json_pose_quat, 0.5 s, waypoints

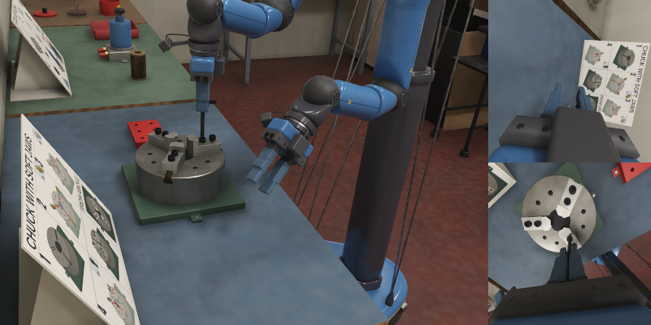R 537 184 221, 0 0 -100, -31 -95 0, 7. L 480 449 166, 66 39 -64, 70 -1 72, 30. Base. Camera 791 1251 685, -28 -83 -49, -96 29 6
{"right": {"position": [0.537, 0.184, 0.221], "rotation": [0.000, 0.987, -0.159, -0.001], "gripper": 0.007}, "left": {"position": [0.480, 0.449, 0.166], "rotation": [0.141, 0.587, 0.690, 0.400], "gripper": 0.030}, "base": [0.000, 0.000, 0.000]}

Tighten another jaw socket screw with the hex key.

{"right": {"position": [0.537, 0.185, 0.217], "rotation": [0.001, 1.000, -0.026, 0.002], "gripper": 0.000}, "left": {"rotation": [0.140, 0.587, 0.692, 0.397]}}
